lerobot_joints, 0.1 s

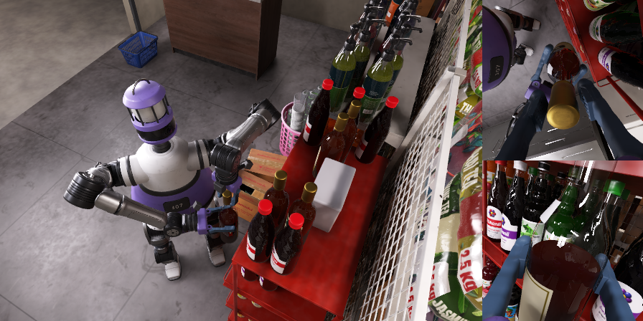R joints 138 0 -132 112 -54 -44 -173, 402 186 1282, 18 98 0, 98 -18 0, 72. L joints 159 25 -123 80 -33 106 170, 398 181 1430, 0 0 -100, 81 58 0, 38. Torso joints 319. Camera 928 51 2326, -58 19 -79, 30 95 1
{"right_j1.pos": 138.1, "right_j2.pos": 0.3, "right_j3.pos": -131.8, "right_j4.pos": 112.0, "right_j5.pos": -53.6, "right_j6.pos": -44.0, "right_j7.pos": -173.1, "right_grip.pos": 72, "left_j1.pos": 158.5, "left_j2.pos": 25.1, "left_j3.pos": -123.4, "left_j4.pos": 80.2, "left_j5.pos": -32.8, "left_j6.pos": 105.6, "left_j7.pos": 170.0, "left_grip.pos": 38, "t1.pos": 318.9}

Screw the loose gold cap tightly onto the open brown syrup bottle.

{"right_j1.pos": 138.4, "right_j2.pos": 0.4, "right_j3.pos": -131.7, "right_j4.pos": 112.2, "right_j5.pos": -53.5, "right_j6.pos": -43.9, "right_j7.pos": -173.0, "right_grip.pos": 62, "left_j1.pos": 158.4, "left_j2.pos": 26.3, "left_j3.pos": -123.7, "left_j4.pos": 83.6, "left_j5.pos": -33.3, "left_j6.pos": 103.3, "left_j7.pos": 170.9, "left_grip.pos": 0, "t1.pos": 319.3}
